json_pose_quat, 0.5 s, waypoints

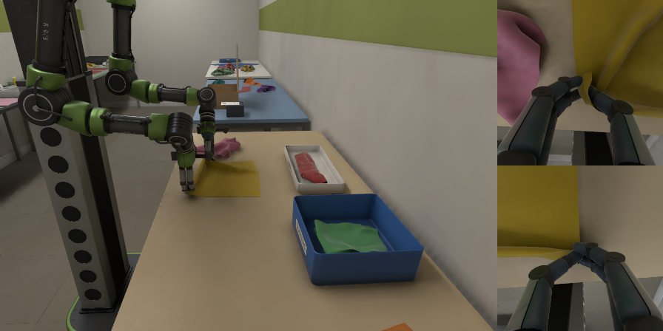R 292 -142 36, 1 0 -100, 0 -100 0, 0, tips 0 -4 143, 12 -2 144, -12 4 146. L 340 127 34, 0 0 -100, 1 -100 0, 0, tips 0 8 145, 12 -4 146, -12 -2 147. Base. Camera 442 -1074 524, 5 91 -40, 100 -5 0
{"right": {"position": [0.292, -0.142, 0.036], "rotation": [0.000, -1.000, 0.001, -0.004], "gripper": 0.000, "thumb": [0.000, -0.004, 0.143], "index": [0.012, -0.002, 0.144], "middle": [-0.012, 0.004, 0.146]}, "left": {"position": [0.340, 0.127, 0.034], "rotation": [0.001, -1.000, -0.003, 0.001], "gripper": 0.000, "thumb": [0.000, 0.008, 0.145], "index": [0.012, -0.004, 0.146], "middle": [-0.012, -0.002, 0.147]}, "base": [0.000, 0.000, 0.000]}

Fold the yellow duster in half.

{"right": {"position": [0.291, -0.142, 0.036], "gripper": 0.026, "thumb": [0.000, -0.024, 0.146], "index": [0.012, 0.020, 0.146], "middle": [-0.012, 0.023, 0.146]}, "left": {"position": [0.340, 0.128, 0.034], "rotation": [-0.002, -1.000, -0.003, -0.003], "gripper": 0.027, "thumb": [0.000, 0.023, 0.146], "index": [0.012, -0.023, 0.147], "middle": [-0.012, -0.023, 0.147]}}
